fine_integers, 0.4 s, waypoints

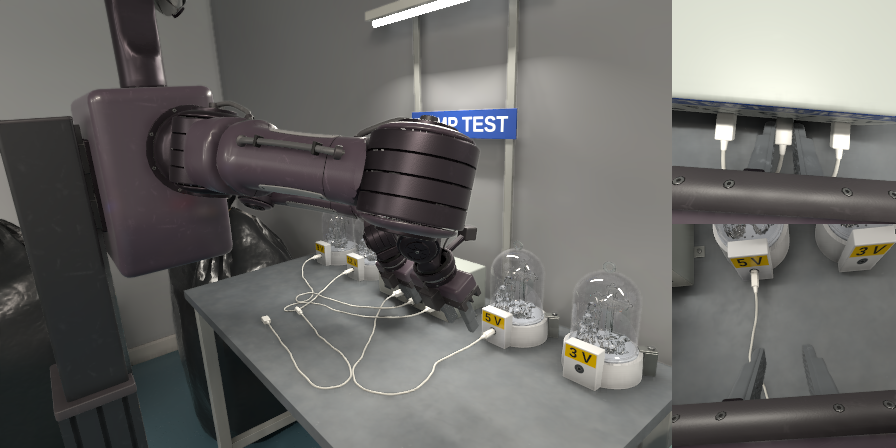R 470 -302 931, 48 0 -88, 0 -100 0, 37. L 605 -34 843, 46 0 -89, 0 -100 0, 17. Base. Camera -113 -792 1329, 53 81 -26, 82 -57 -7
47014,-30183,93108,30425,2,7691,3748,60469,-3373,84342,30520,-27,7415,1663,0,0,0

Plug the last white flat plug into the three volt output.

46918,-30152,93164,30420,5,7703,3748,60181,-3405,84455,30539,9,7377,2863,-55,11,4
